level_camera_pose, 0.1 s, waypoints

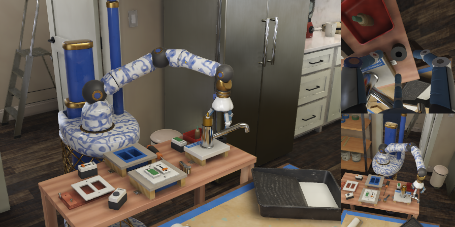R 220 701 1613, -2 100 1, 97 2 -25, 74, tips 0 -45 147, 39 22 146, -39 23 147. Base. Camera 787, 0 36 93, 100 1 0
R555675653498600501597502475074t500500500i500500500m500500500 B500500500

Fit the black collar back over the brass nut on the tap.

R555678653499600501597501475074m500501500
